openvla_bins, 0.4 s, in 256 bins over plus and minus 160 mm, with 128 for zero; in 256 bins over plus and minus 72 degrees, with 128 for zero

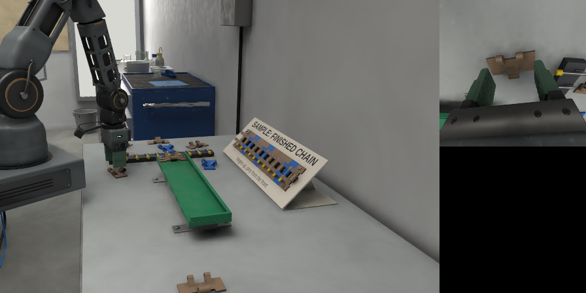R -321 40 1263, -2 96 29, -53 -26 81, 62. Base. Camera 459, 2 -96 -29

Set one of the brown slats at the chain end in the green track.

128 144 131 129 128 128 141 128 128 128
